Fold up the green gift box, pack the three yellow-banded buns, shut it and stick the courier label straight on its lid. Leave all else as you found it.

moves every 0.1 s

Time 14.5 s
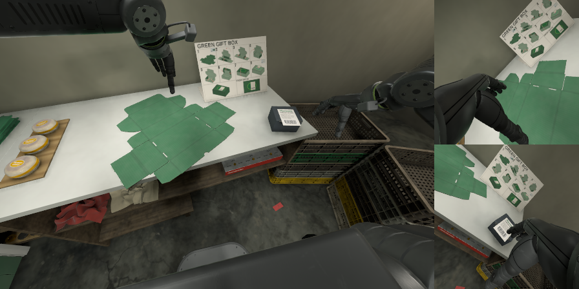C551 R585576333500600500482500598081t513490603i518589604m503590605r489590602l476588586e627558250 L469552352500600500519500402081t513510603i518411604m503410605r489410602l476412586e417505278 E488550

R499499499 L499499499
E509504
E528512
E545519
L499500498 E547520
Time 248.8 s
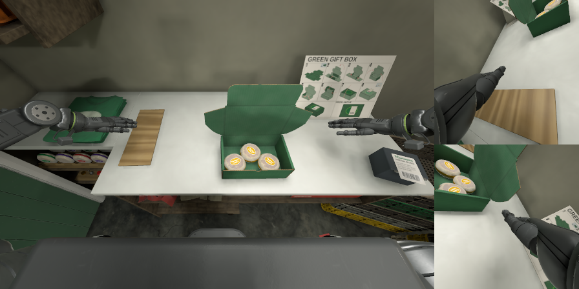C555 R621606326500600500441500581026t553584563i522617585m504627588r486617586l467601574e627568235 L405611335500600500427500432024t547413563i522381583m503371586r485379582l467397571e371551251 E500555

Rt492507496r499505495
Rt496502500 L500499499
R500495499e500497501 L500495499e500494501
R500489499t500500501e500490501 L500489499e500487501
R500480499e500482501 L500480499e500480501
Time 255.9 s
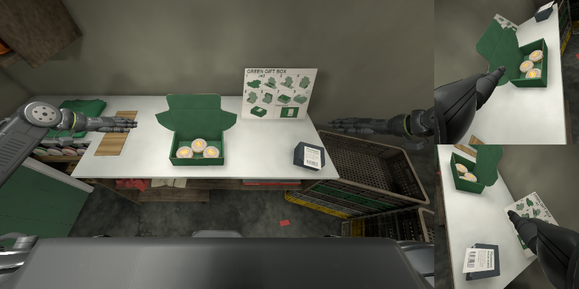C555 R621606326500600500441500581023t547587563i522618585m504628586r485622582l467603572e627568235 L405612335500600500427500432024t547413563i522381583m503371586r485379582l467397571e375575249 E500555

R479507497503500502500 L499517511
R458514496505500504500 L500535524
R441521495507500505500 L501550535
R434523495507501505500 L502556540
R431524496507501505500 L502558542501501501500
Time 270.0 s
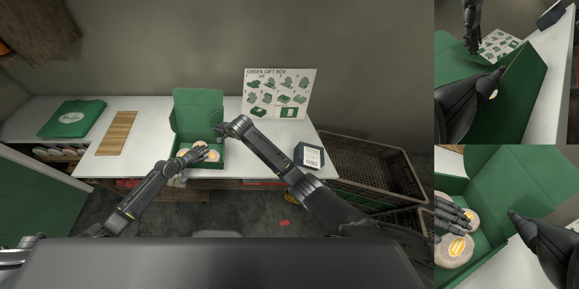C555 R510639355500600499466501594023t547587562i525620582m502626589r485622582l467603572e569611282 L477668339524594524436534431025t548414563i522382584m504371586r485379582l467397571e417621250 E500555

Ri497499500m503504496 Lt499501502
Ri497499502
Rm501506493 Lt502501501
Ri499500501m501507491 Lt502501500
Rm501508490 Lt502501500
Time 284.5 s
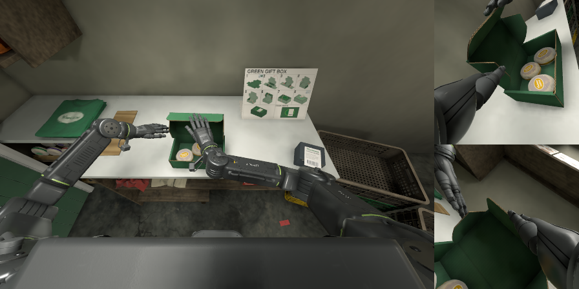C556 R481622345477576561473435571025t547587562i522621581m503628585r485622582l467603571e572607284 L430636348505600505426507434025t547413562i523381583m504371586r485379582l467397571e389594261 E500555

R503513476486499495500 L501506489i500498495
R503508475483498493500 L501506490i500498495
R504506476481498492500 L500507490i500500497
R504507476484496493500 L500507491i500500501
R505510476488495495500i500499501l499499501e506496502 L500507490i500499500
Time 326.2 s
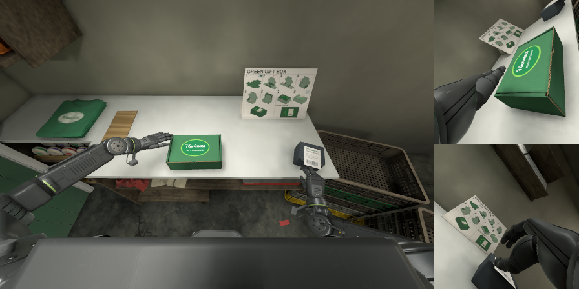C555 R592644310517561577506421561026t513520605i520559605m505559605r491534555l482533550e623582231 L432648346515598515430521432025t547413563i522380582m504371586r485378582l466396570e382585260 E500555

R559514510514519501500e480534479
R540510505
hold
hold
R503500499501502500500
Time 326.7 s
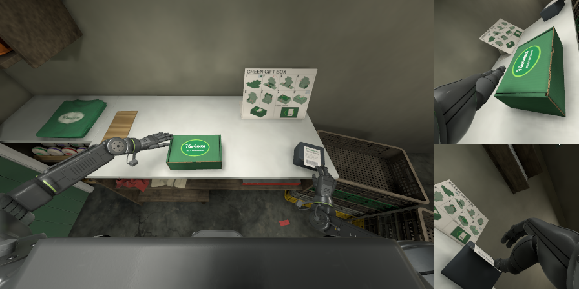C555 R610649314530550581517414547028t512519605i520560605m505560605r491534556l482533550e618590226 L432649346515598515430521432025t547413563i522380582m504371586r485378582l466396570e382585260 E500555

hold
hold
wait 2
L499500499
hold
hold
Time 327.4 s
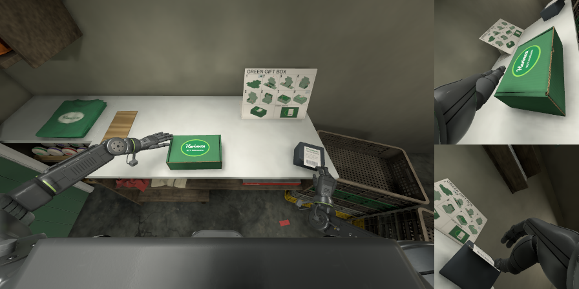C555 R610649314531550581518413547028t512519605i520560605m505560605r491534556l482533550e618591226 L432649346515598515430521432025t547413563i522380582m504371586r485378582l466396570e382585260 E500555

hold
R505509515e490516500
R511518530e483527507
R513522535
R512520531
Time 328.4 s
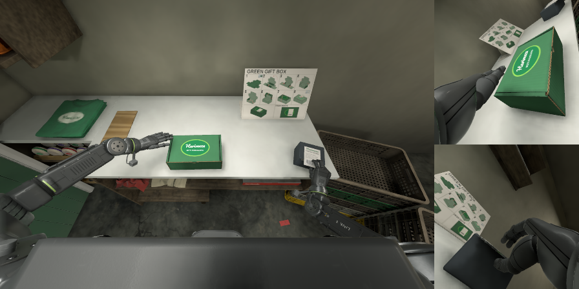C555 R615656326531550581518413547029t512519605i520560605m505560605r491534556l482533550e611600230 L432649346515598515430521432025t547413563i522380582m504371586r485378582l466396570e382585260 E500555

hold
Rt500505500i500496500m500497500
Rt500507500i500494500m500495500
Ri500494500m500495500
Rt500505500i500494500m500495500
Rt500505500i500494500m500495500
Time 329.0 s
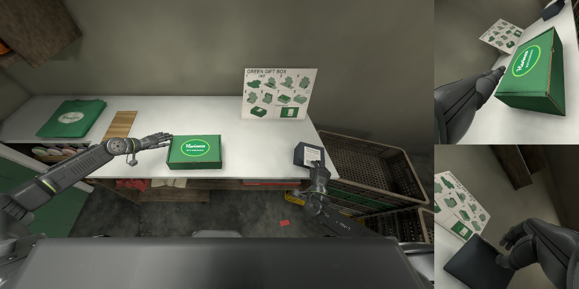C555 R615656326531550581518413547014t512526605i520552606m505553605r491534556l482533550e611600230 L432649346515598515430521432025t547413563i522380582m504371586r485378582l466396570e382585260 E500555

Rt500505500i500494500m500495500
Rt500506500i500494500m500495500
Rt500506500i500494500m500495500
Rt500506500i499494500m500495500
Rt500505500m500494500
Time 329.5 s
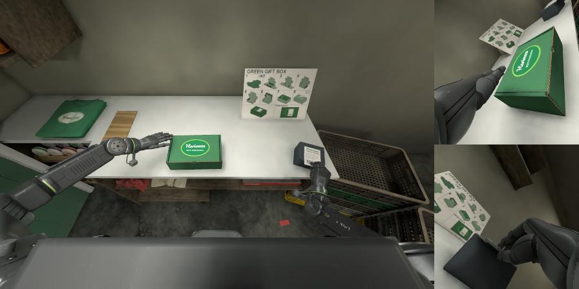C555 R615656326531550581518413547001t512532605i521546606m505546606r491534556l482533550e611600230 L432649346515598515430521432025t547413563i522380582m504371586r485378582l466396570e382585260 E500555

Rt501510496i498493497m500496498
Rt503528486i496486493m499489493r500500498l501500498
Rt507541472i494479488m498483487
Rt508542468i494477486m498481486r500500497 L500499499
Rt508541469i494476485l501500498
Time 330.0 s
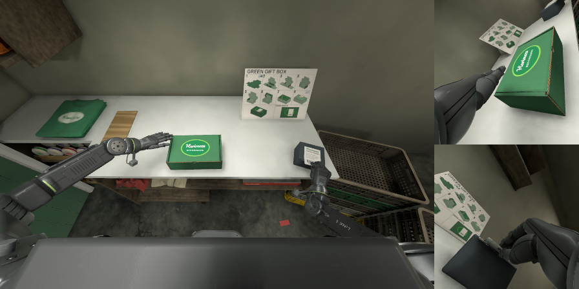C555 R615656326531549581518413546000t512537604i520544606m505545605r491534553l482533548e611600230 L432649346515598515430521432025t547413563i522380582m504371586r485378582l466396570e382585260 E500555

Rt507539470r500500498
Rt507539471i493476486r500500498l500500498
Rm498480486r500500498l500500498
hold
Rr500500498l500501498
hold
R500501498
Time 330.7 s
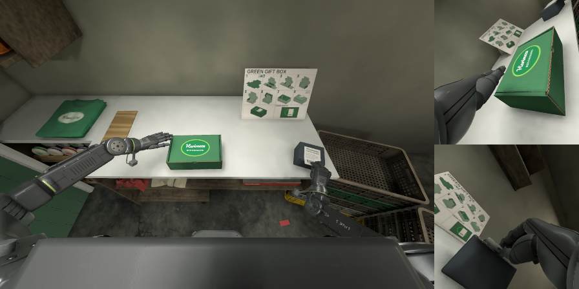C555 R615655326531549581518413546000t512537604i520544606m505545605r492534549l482534544e611600230 L432649346515598515430521432025t547413563i522380582m504371586r485378582l466396570e382585260 E500555

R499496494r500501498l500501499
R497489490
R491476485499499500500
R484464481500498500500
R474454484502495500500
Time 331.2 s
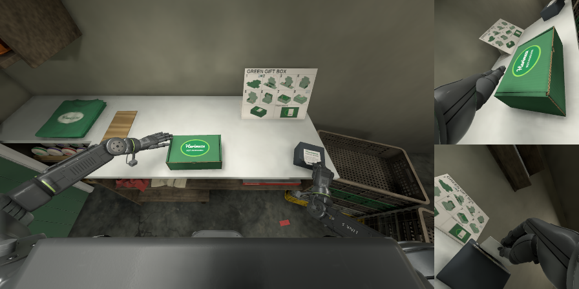C556 R613651323531550581518413547000t512538603i520543606m505544604r492535548l482535543e615595227 L432649345515598514430521432025t547413563i522380582m504371586r485378582l466396570e382585260 E500555

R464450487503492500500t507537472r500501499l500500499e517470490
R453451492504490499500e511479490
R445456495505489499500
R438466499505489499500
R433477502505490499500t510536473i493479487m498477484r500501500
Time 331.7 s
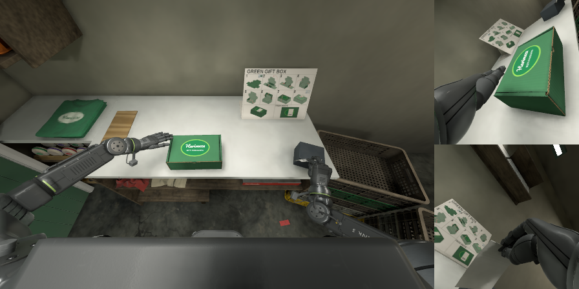C555 R594632320521547586512412545000t509539602i520541605m506547605r492535547l481535542e619588224 L432649346515598514430521432025t547413563i522380582m504371586r485378582l466396570e382585260 E500555

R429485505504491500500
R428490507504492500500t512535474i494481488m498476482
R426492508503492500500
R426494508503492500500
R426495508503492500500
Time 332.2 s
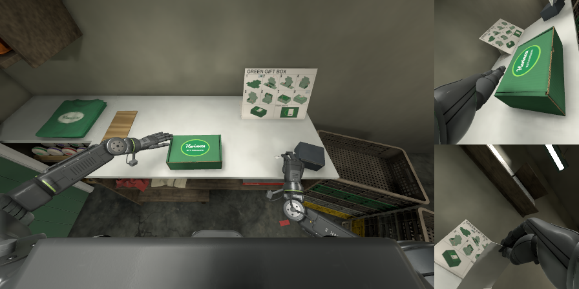C555 R566628323513543589507410542000t508539602i519540604m505547606r492536547l481535542e609602224 L432649346515598515430521432025t547413563i522380582m504371586r485378582l466396570e382585260 E500555

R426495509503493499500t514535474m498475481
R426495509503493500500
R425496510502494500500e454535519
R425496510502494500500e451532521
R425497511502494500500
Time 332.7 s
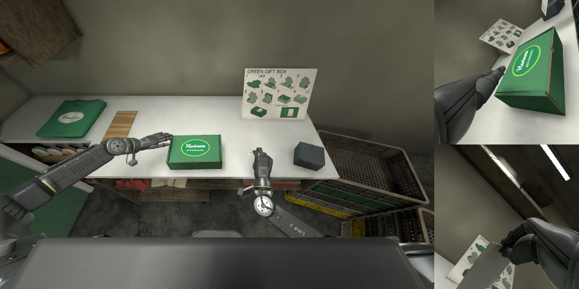C555 R538627327506540591503408540000t508539602i519540604m505547606r492536547l481535542e591617229 L432649346515598515430521432025t547413563i522380582m504371586r485378582l466396570e382585260 E500555

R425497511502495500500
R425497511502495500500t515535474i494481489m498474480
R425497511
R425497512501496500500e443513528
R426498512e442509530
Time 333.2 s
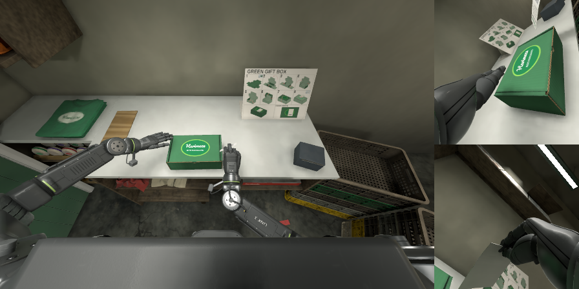C555 R509626333502538593501407538000t507540602i519540604m505547606r492536547l481535542e569626238 L432649345515598515430521432025t547413563i522380582m504371586r485378582l466396570e383585260 E500555

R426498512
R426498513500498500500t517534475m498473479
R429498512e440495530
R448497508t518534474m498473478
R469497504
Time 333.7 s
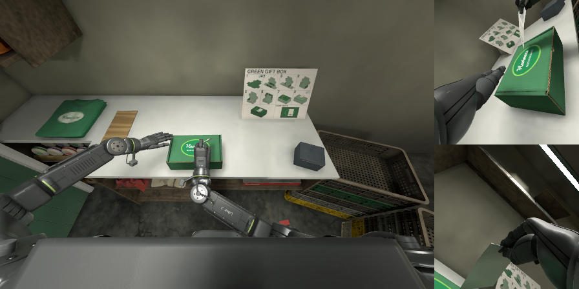C555 R482626338501537593501407537000t507540602i519539604m505547606r492536547l481535542e547626250 L432649345515598515430521432025t547413563i522380582m504371586r485378582l466396570e383585260 E500555

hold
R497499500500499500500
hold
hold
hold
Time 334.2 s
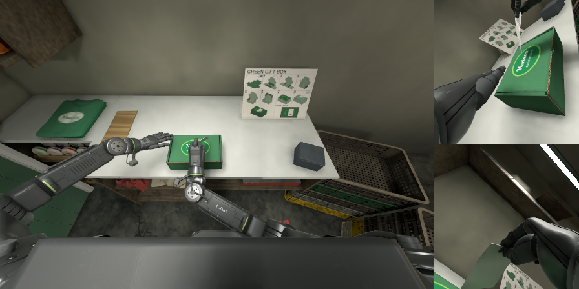C555 R478626339500538593500407538000t507540602i519540604m505547606r492536547l481535542e545626251 L432649345515598515430521432025t547413563i522380582m504371586r485378582l466396570e383585260 E500555

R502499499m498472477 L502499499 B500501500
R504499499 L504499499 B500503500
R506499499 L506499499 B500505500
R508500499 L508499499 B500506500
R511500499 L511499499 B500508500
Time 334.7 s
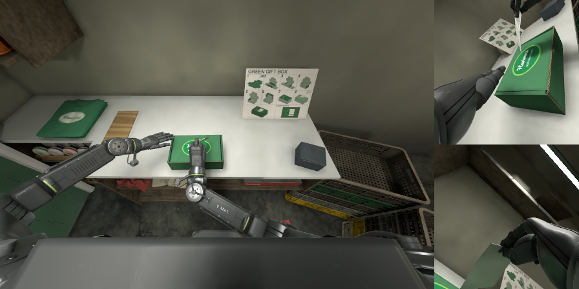C555 R479626339500538593500407538000t507540602i519540604m505547606r492536547l481535542e545626251 L433649345515598515430521432025t547413563i522380582m504371586r485378582l466396570e382585260 E500555

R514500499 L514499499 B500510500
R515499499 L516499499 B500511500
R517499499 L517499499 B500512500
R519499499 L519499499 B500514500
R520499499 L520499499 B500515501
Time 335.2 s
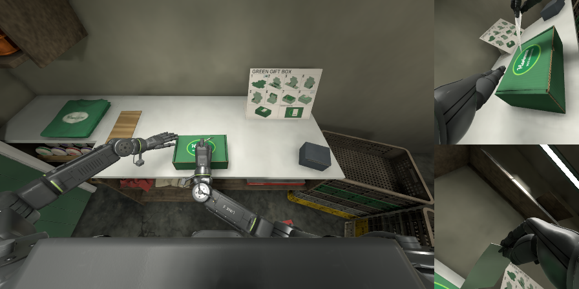C555 R485626338500538593500407538000t507540602i519540604m505547606r492536547l481535542e551627249 L439649345515598514430521431025t547413563i522380582m504371586r485378582l466396570e384587262 E500555

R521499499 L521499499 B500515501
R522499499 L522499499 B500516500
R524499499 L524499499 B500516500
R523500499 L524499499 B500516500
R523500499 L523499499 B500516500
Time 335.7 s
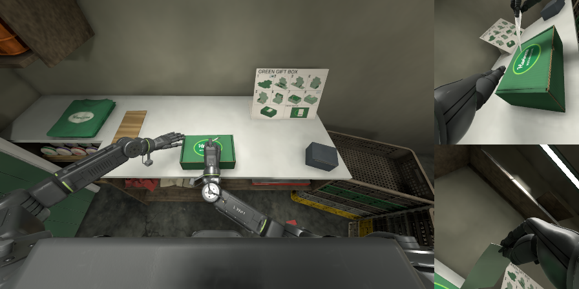C555 R494626338500538593500407538000t507540602i519540604m505547606r492536547l481535542e558627248 L447649345515598514430521432025t547413563i522380582m504371586r485378582l466396570e387589264 E500555

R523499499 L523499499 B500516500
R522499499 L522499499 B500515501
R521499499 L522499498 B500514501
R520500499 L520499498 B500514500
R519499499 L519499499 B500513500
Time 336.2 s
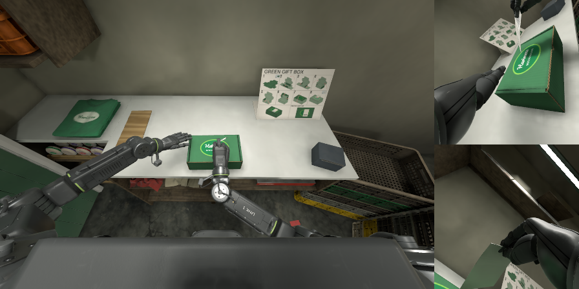C555 R502626338500538593500407538000t507540602i519540604m505547606r492536547l481535542e565626246 L456649345515598514430521432025t547413563i522380582m504371586r485378582l466396570e390593266 E500555

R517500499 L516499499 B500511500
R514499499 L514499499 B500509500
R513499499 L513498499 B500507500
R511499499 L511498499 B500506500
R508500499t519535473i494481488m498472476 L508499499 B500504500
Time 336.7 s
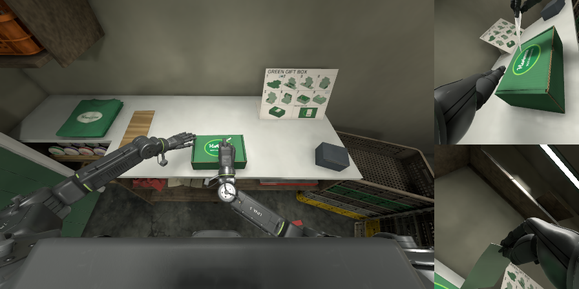C555 R507626338500538593500407538000t507540602i519540604m505547606r492536547l481535542e569625245 L461649345515598514430521431025t547413563i522380582m504371586r485378582l466396570e392595267 E500555

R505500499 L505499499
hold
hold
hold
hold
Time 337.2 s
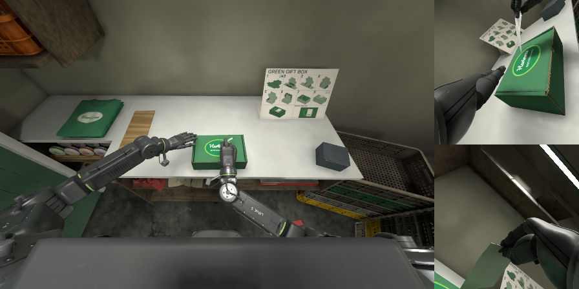C555 R508626338500538593500407538000t507540602i519539604m505547606r492536547l481535542e570625245 L462649345515598515430521432025t547413563i522380582m504371586r485378582l466396570e393596267 E500555

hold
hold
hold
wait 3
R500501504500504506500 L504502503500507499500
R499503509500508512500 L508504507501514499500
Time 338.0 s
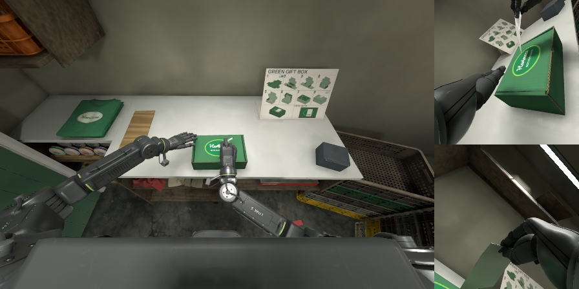C555 R508626338500538593501407538000t507540602i519539604m505547606r492536547l481535542e570625245 L462649345515598514429521433025t547413563i522380582m504371586r485378582l466396570e393596268 E500555

R497505513500511516500 L510505510501519498500
R496506515500513518500 L510505512501521498500
R496506515500513519500 L511505513501522498500
R497506515499514519500 L512505513502522498500
R497505515499514519500 L513505513502522497500
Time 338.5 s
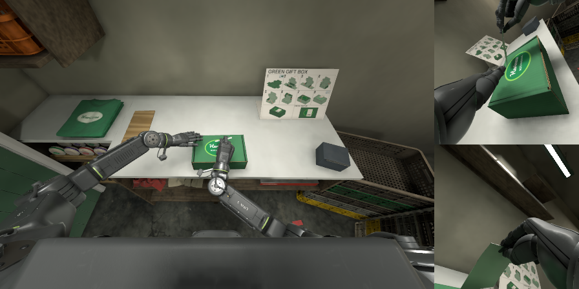C556 R507629344506538592529411535000t507540602i519539604m505547606r492536547l481535542e557627248 L466651350521597510414523455025t547413563i522380582m504371586r485378582l466396570e399596276 E500555

R497505514499513518500 L512505511502522497500
R498503510500509513500 L509503508502516498500
R499502505500505508500 L506501504
hold
L502499499500501500500
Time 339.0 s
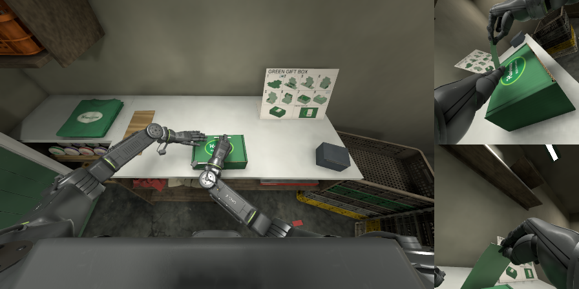C556 R506630348511540591547417531000t507540602i519539604m505547606r492536547l481535542e547626250 L469653353525597507407526473025t547413563i522380582m504371586r485378582l466396570e406598281 E500555

hold
hold
hold
hold
R502499499
hold
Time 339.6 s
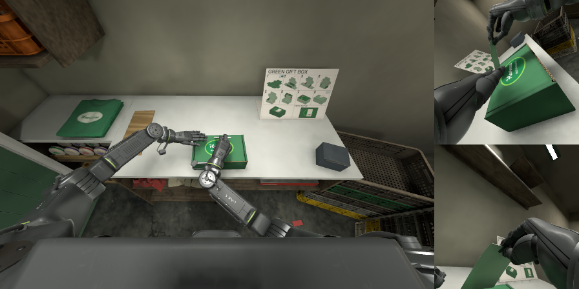C556 R506630348511540591548418530000t507540602i519539604m505547606r492536547l481535542e547626251 L469653353525597507407526473025t547413563i522380582m504371586r485378582l466396570e406598281 E500555

R502499500
hold
hold
hold
hold
R501507498
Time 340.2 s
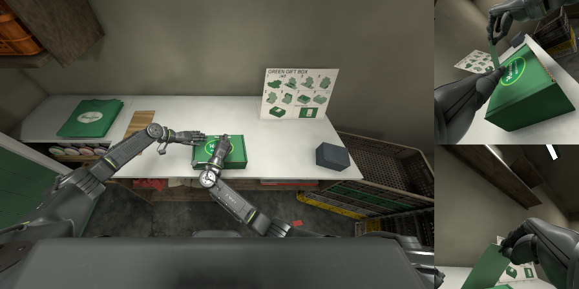C556 R507630349511540591548418530000t507540602i519539604m505547606r492536547l481535542e547626251 L469653353525597507407526473025t547413563i522380582m504371586r485378582l466396570e406598281 E500555

R501515497
R501520494498500500500
R501520489497500500500
R502519486495500500500
R502519485494500500500
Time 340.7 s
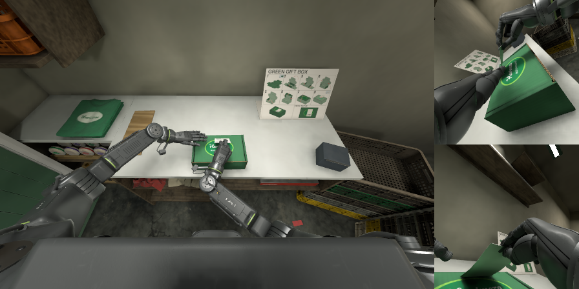C556 R507638346511543590548419533000t507540602i519539604m505547606r492536547l481535542e547626249 L469653353525597507407526473025t547413563i522380582m504371586r485378582l466396570e406598281 E500555

R501520486494500500500
R501521487493500500500
R501522489493500500500
R501522491493500500500 L504499499
R501516494 L521500498
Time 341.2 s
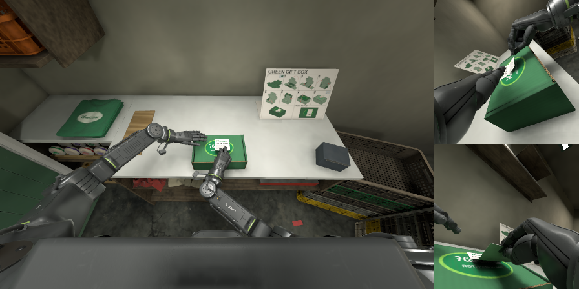C555 R507646342511551586548422540000t507540602i519539604m505547606r492536547l481535542e547627246 L470653353525597507407526473025t547413563i522380582m504371586r485378582l466396570e406598281 E500555

R501509496497500500500 L540502498
L554507497
L557512497e530509514
L545517497501500499500
L530520497501500498500
